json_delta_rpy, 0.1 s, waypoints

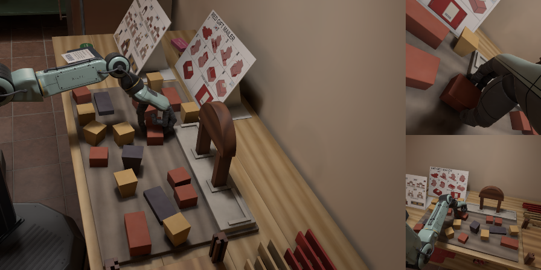R 442 351 54, 10 -14 -98, 83 55 0, 52, tips 20 19 149, 31 91 150, 8 91 150, -13 48 80. Base. Camera 941 -586 926, -25 73 -64, 90 41 12

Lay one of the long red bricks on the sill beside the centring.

{"arm": {"position": {"x": 0.0, "y": 0.0, "z": 2.0}, "rotation": {"roll": 0.0, "pitch": 0.1, "yaw": 0.5}, "grip": 0.30, "thumb": {"thumb_x": 1.0, "thumb_y": 21.4, "thumb_z": -4.0}, "index": {"index_x": -0.9, "index_y": -10.3, "index_z": -1.8}, "middle": {"middle_x": 0.0, "middle_y": -10.0, "middle_z": -2.8}, "ring": {"ring_x": 0.0, "ring_y": 0.0, "ring_z": -4.0}}}
